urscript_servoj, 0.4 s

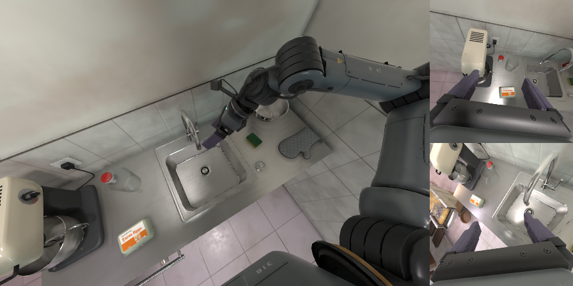R joints 102 60 -87 126 -61 17 -58, 433 -128 1376, 15 57 -81, 70 -64 -32, 94. L joints 90 133 -49 134 -70 28 -75, 273 513 1494, 71 -9 -70, -7 -100 5, 94. Torso joints 673. Base. Head -27 63. Camera 216 -28 1786, 40 -20 -89, -45 -89 0
servoj([1.7884, 1.0552, -1.5100, 2.1917, -1.0668, 0.3021, -1.0089]) # right
rq_move(0) # right
servoj([1.5657, 2.3272, -0.8604, 2.3301, -1.2254, 0.4950, -1.3112]) # left
rq_move(0) # left
set_torso([0.673])
set_base([0.000, 0.000, 0.0000])
set_head([-0.4673, 1.1062])

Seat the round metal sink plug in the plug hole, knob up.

servoj([1.7104, 1.2695, -1.6444, 2.4054, -1.0016, -0.0202, -0.9391]) # right
servoj([1.5618, 2.3245, -0.8505, 2.3271, -1.2293, 0.4992, -1.3086]) # left
set_torso([0.671])
set_base([0.000, 0.000, 0.0005])
set_head([-0.4653, 1.1062])
